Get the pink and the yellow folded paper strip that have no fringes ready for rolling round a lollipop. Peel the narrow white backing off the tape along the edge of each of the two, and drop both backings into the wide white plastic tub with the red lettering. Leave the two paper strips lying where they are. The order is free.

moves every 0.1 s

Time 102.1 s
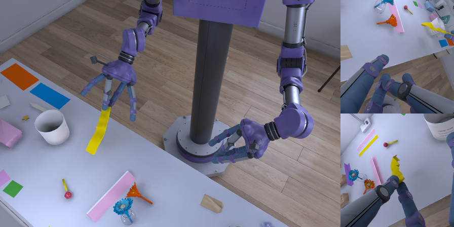C552 R439707422460564434533577555000t500491683i621500675m500509683r379500675 L540711375415553496447415497000t500473661i532495690m499464690r468497690

hold
hold
hold
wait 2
R499499496496507493500
R498499493491515485500
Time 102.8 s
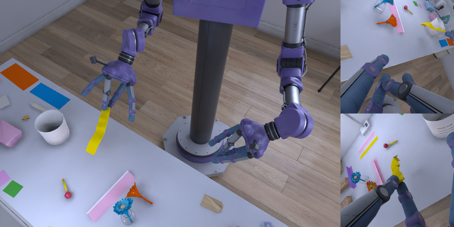C552 R439706421460564434542576548000t500491683i621500675m500509683r379500675 L540711375415553496447415497000t500473661i532495690m499464690r468497690

R498498489485524476500
R497498486480531469500
R497497485479534467500
R497497485479534468500
R497497485479533468500
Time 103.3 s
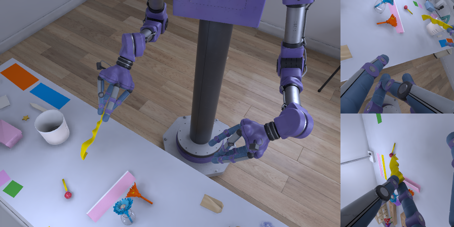C552 R437705414457563435589543484000t500492683i621500675m500510683r379500675 L540711375415553496447415497000t500473661i532495690m499464690r468497690

R497497485478533467500
R496497486478533468500
R497497486478532468500
R497498486478532468500
R497497486478531469500
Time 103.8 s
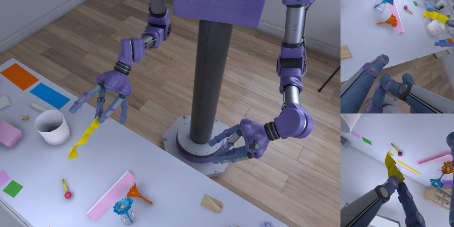C552 R435704406456562435566474430000t500492683i621500675m500510683r379500675 L540711375415553496447415497000t500473661i532495690m499464690r468497690

R498497486479531469500
R497497486478530469500
R497498486478530470500
R497498486478530470500
R497497486479529471500
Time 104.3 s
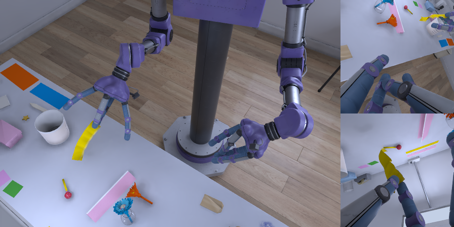C552 R433703399454561436494425434000t500492683i621500675m500510683r379500675 L540711375415553496447415497000t500473661i532495690m499464690r468497690

R497498489482524475500
R499501492486517482500
R500514498493509491500
R502526502497503498500
R503536505
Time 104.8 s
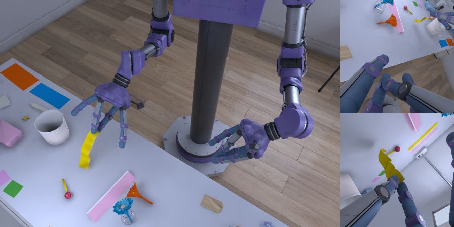C552 R433710396453560435464420452000t500492683i621500675m500510684r379500675 L540711375415553496447415497000t500473661i532495690m499464690r468497690

R504539506499500501500
R505538508499500501500
R507536509498499502500
R508534510
R508532510498500501500
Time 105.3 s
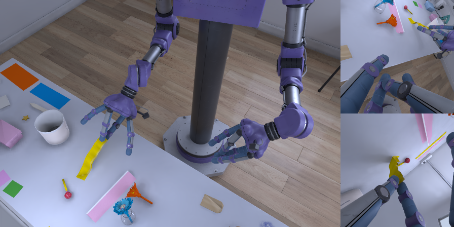C552 R437729401452557434466418454000t500492683i621500675m500510684r379500675 L540711375415553496447415497000t500473661i532495690m499464690r468497690

R506529509
R505528507499500501500
R503525505499500501500
R503523504
R502520503
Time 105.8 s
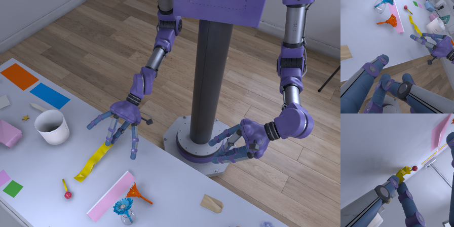C552 R439743404451555433467417455000t500492683i621500675m500510684r379500675 L540711375415553496447415497000t500473661i532495690m499464690r468497690

R502517503499500500500
R501509502
hold
R500500500
hold
Rt500512494i501500500r499500500
Rt500506497i508500496m500491495r492500496
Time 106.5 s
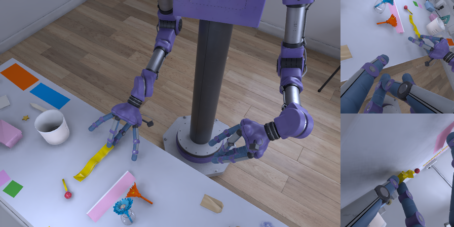C552 R439746405450555432467416456000t500492683i621500675m500510684r379500674 L540711375415553496447415497000t500473661i532495690m499464690r468497690

R500499500t500498498i516500490m500501497r484500490
Rt500497495i520500486m500511499r482500488
R501499501t500495494m500508495r484500488
R505499507t500488498i511500491m500508496r489500491
R509497513501500500500t500493500m500503498
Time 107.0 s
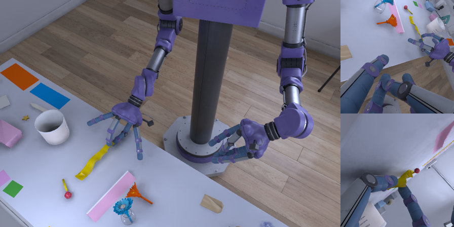C552 R440746406450555433467416456011t500486677i643500660m500517678r357500660 L540711375415553496447415497000t500473661i532495690m499464690r468497690

R510491514503500498500t500496501m500501500
R507486510505500496500t500501501
R503479504508500494500m500499501
R500475499511500492500
R499477497510500493500
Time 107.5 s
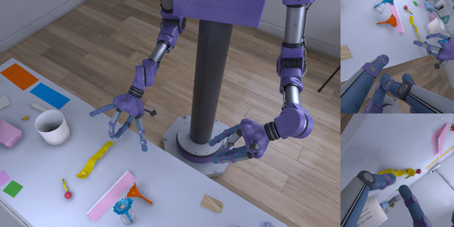C552 R443738410456566439461425447015t500483679i646500658m500518679r354500658 L540711375415553496447415497000t500473661i532495690m499464690r468497690

R499483498508500495500
R499491499
hold
hold
R500500499501498500500
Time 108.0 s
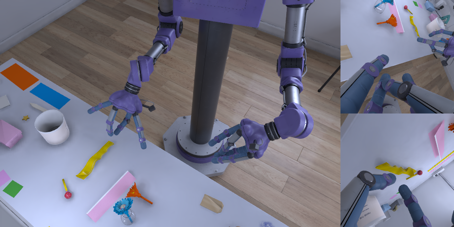C552 R443733410459572444457431442015t500483679i646500658m500517679r354500658 L540711375415553496447415497000t500473661i532495690m499464690r468497690

R502499493507493502500
R505498485513487505500
R508498475520478507500
R510499470525471508500
R511500466527467508500
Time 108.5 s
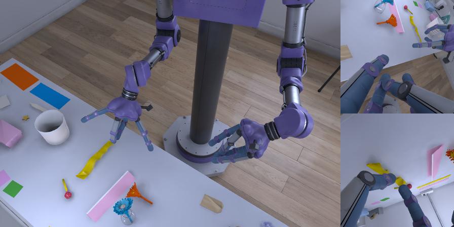C552 R446733401467583454486448416015t500483679i646500658m500517679r354500658 L540711375415553496447415497000t500473661i532495690m499464690r468497690

R512501465526465507500
R511502466525463504500
R511503466524462502500
R511505466522462500500
R511506466520461498500
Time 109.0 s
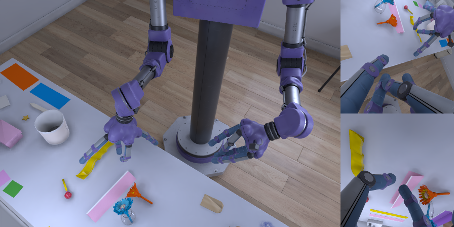C552 R453735383485597479552490415015t500483679i646500658m500517679r354500658 L540711375415553496447415497000t500473661i532495690m499464690r468497690

R510508467518461496500
R509508469515464495500
R508507477511472495500
R506506485507481496500
R503504493503490498500
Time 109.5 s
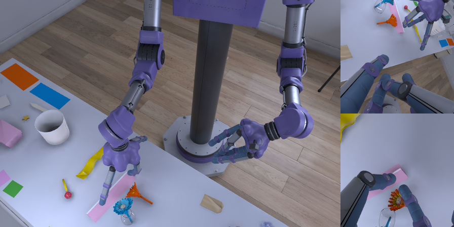C552 R458739370499600500590501457015t500483679i646500658m500517679r354500658 L540711375415553496447415497000t500473661i532495690m499464690r468497690

hold
R500500500
hold
R500502500
R500510499
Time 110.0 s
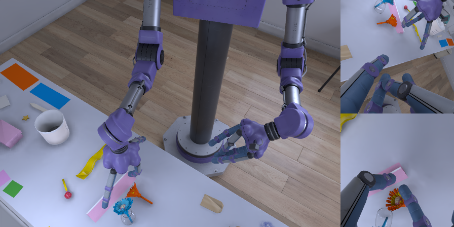C552 R458740369500600500592501460015t500483679i646500658m500517679r354500658 L540711375415553496447415497000t500473661i532495690m499464690r468497690

R500519499
R500522500
R499519501
R499514501
R499509501
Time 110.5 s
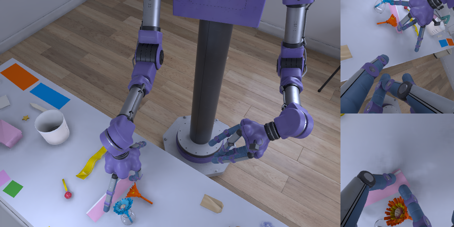C552 R458749369499600500592501460015t500483679i646500658m500517679r354500658 L540711375415553496447415497000t500473661i532495690m499464690r468497690

R500505500
R500502501
R503502504500502500500
R506502507500505500500
R509502510500507500500
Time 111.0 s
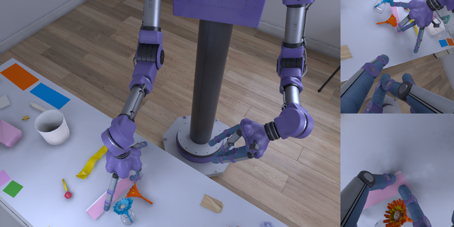C552 R459750370499600500590501457014t500483679i646500658m500517679r354500658 L540711375415553496447415497000t500473661i532495690m499464690r468497690

R511502512500509500500
R511502512501510499500
R510502512501510499500
R509502511500509500500t500500499
R509502510500509500500
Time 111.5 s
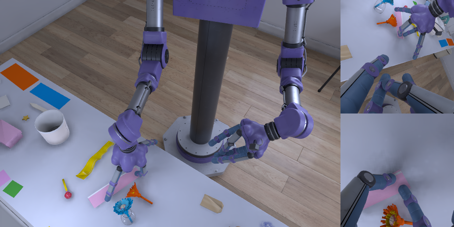C552 R464750376500600500582500442014t500483679i646500658m500517679r354500658 L540711375415553496447415497000t500473661i532495690m499464690r468497690

R507502508501508500500m501501500
R505501506501505500500
hold
R501501501500501500500
Rt500500501
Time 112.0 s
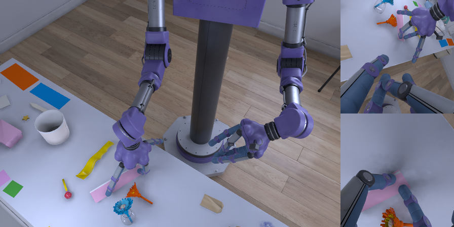C552 R466750378499600500576500436014t500483678i646500658m500517678r354500658 L540711375415553496447415497000t500473661i532495690m499464690r468497690

Rm500502501
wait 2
R500502501m500502501
R500503501t500499501
R500504500t500498501
Rt500497501m500503501
R500504501t500495501m500505501
R499504502501499499500
R498504502501498499500t500491501m500509501
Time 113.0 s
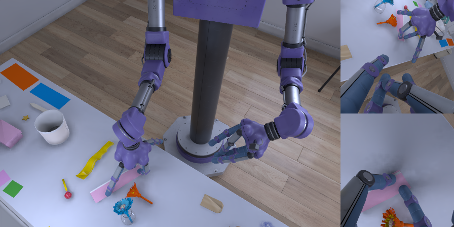C552 R466751378500600500577500436015t500483678i646500658m500518678r354500658 L540711375415553496447415497000t500473661i532495690m499464690r468497690

R497503502500497500500t500492502m500508502
R497503503500496500500t500487502m500512502
R497503502500496500500t500489502m500511503
R497503502500495500500t500487501m500513502
R496503502500495500500t500488502m500513503
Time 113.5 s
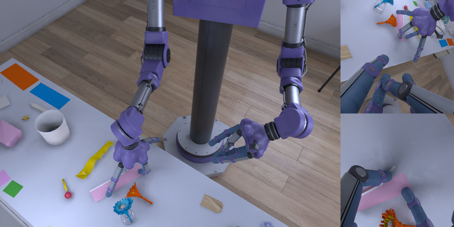C552 R465751379500600500581500441035t500471678i646500658m500527678r354500658 L540711375415553496447415497000t500473661i532495690m499464690r468497690

R496503501500494500500t500490501m500512502
R497503501500494500500t500492501m500511502
R498498501500496500500t500502499i498500502m500498499r502500502
R499488501t500506499i493500506m500493499r506500505
R500478500500499500500t500508499i492500506m500491498r508500506
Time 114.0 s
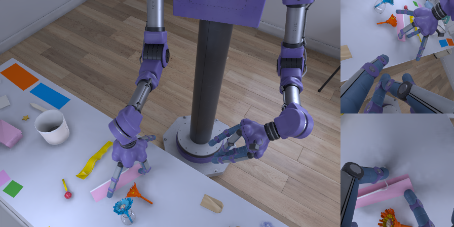C552 R463749380500600500585500448045t500466678i644500659m500531678r356500659 L540711375415553496447415497000t500473661i532495690m499464690r468497690

R500471500i492500506r508500506
R497474502501496500500t500498501i505500496m500501501r495500496
R494480505501492500500t500498501m500505502
R493486507500491500500i507500494
R495491506500492500500t500500501m500503501
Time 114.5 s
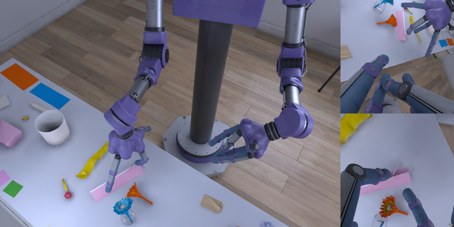C552 R461736381500600500590500456042t500468678i644500659m500530678r355500659 L540711375415553496447415497000t500473661i532495690m499464690r468497690

R497495503501495500500r499500499
hold
hold
R499500500500500500500
hold
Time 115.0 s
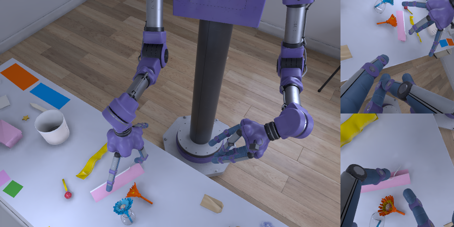C552 R460735382500600500592500461043t500468679i646500657m500531679r354500658 L540711375415553496447415497000t500473661i532495690m499464690r468497690

R500501501500507500500
R500501501500518500500
R500502501500530500500
R499502501500541500500t500502500m500499500
R500504501500546500500t500503499i500500501m500497499
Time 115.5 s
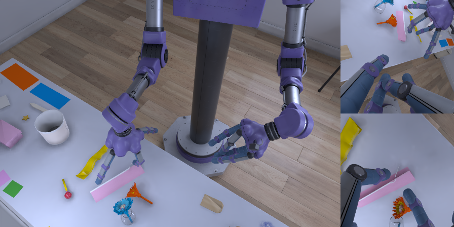C552 R460736383500600500568500427042t500469679i646500657m500531679r354500658 L540711375415553496447415497000t500473661i532495690m499464690r468497690

R500505501500548500500t500506497i497500503m500493497r504500504
R500505501500548500500t500502499i500500501m500499499r500500501
R499506501500548500500t500503499i497500502m500496499r503500502
R499507501500548500500t500501502i501500499m500499502r498500498
R499507501499548500500t500502502m500499502r498500498
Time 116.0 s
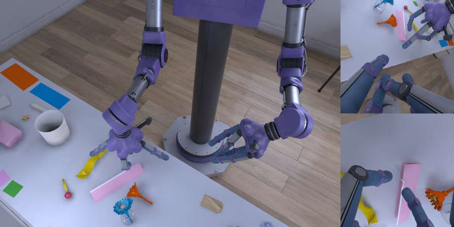C552 R460739383500600501484501401032t500474678i641500662m500526677r359500662 L540711375415553496447415497000t500473661i532495690m499464690r468497690

R500507501499548500500t500498501m500502501
R500508501500547500500t500503498i503500497m500495498r497500497
R500509501500542500500t500501500i504500497m500499500r497500497
R500507501500534500500t500505499i503500498m500495499r498500498
R500504501500521500500t500506498i499500501m500492497r501500500
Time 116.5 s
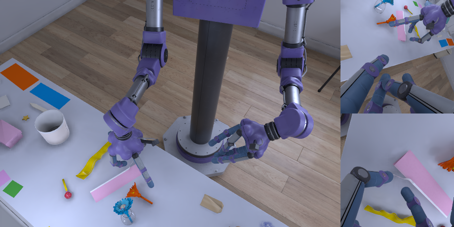C552 R460743384500600501418500443028t500476678i644500659m500524678r359500662 L540711375415553496447415497000t500473661i532495690m499464690r468497690

R500502500500508500500t500508496i493500506m500489494r505500504
Rt500497502i502500498m500503502r497500497
Rt500494503r489500491
Ri505500496
R500504500i504500496
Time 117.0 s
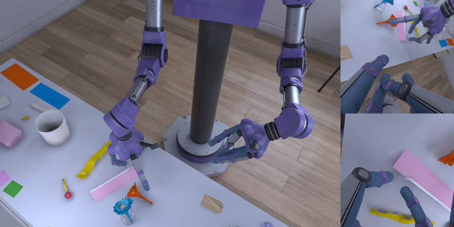C552 R460744384500600501414500449028t500476679i643500660m500523679r357500661 L540711375415553496447415497000t500473661i532495690m499464690r468497690

R500510500r496500496
R500514499
R500514499i501500499r498500498
R500512499
R501508499r496500496
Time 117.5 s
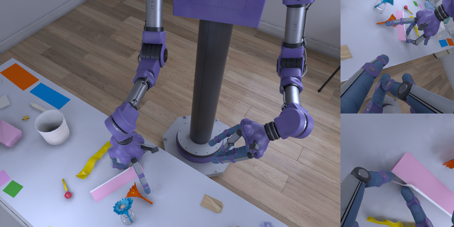C552 R460750383500600501414501449029t500475679i646500657m500524679r356500660 L540711375415553496447415497000t500473661i532495690m499464690r468497690

R501504499
R501503499m500501500
Rr498500498
Rt500501500m501500500
Rt500504500m501496500r497500497
hold
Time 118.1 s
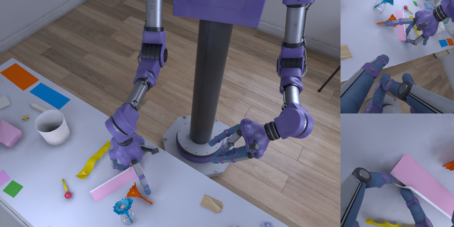C552 R460750383500600501414500449024t500478678i646500657m500522678r358500661 L540711375415553496447415497000t500473661i532495690m499464690r468497690

Rt500504500m500496500
Rt500504500m500496500
Rt500504501m500496501
Rt500504501m500496501
Rt500504500m500496500
